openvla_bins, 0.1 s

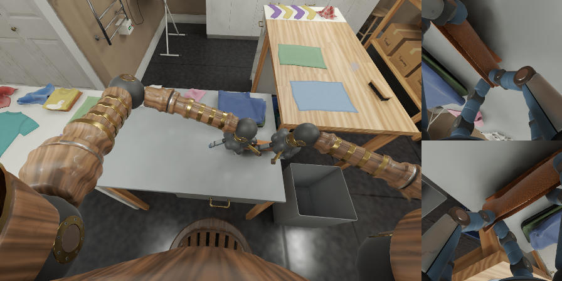R 326 37 887, -3 21 98, -9 -97 20, 3, tips 0 -6 176, 116 0 177, -1 16 179, -115 0 177. L 116 18 897, -4 21 98, 9 97 -20, 2, tips 0 8 177, 116 0 177, 0 -14 179, -116 0 177. Base. Head 5 58. Camera 1671, 0 -53 -85

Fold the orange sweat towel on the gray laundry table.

127 135 129 133 128 128 0 128 128 128 128 128 128 128 128 128 128 128 128 128 134 129 134 129 127 0 128 128 128 128 128 128 128 128 128 128 128 128 128 128 128 128 128
